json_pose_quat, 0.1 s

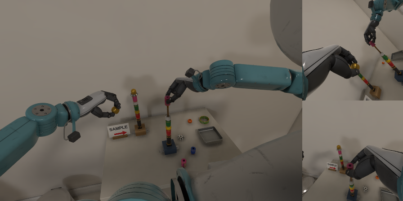R 524 128 308, 2 68 -74, 100 -1 3, 9, tips 15 30 124, 16 63 125, 7 44 63. L 486 338 313, 43 -44 -79, -56 56 -62, 18, tips 15 -30 124, 24 -62 125, 6 -63 125. Base. Camera 23 213 635, 84 -3 -55, -9 -99 -9
{"right": {"position": [0.524, 0.128, 0.308], "rotation": [0.248, -0.658, -0.659, -0.266], "gripper": 0.009, "thumb": [0.015, 0.030, 0.124], "index": [0.016, 0.063, 0.125], "middle": [0.007, 0.044, 0.063]}, "left": {"position": [0.486, 0.338, 0.313], "rotation": [0.123, -0.361, 0.874, -0.302], "gripper": 0.018, "thumb": [0.015, -0.030, 0.124], "index": [0.024, -0.062, 0.125], "middle": [0.006, -0.063, 0.125]}, "base": [0.000, 0.000, 0.000]}

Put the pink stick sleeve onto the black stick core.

{"right": {"position": [0.524, 0.127, 0.302], "rotation": [0.247, -0.657, -0.660, -0.267], "gripper": 0.000, "thumb": [0.016, 0.040, 0.121], "index": [0.017, 0.052, 0.122]}, "left": {"gripper": 0.003, "thumb": [0.016, -0.042, 0.121], "index": [0.023, -0.055, 0.123], "middle": [0.006, -0.057, 0.123]}}
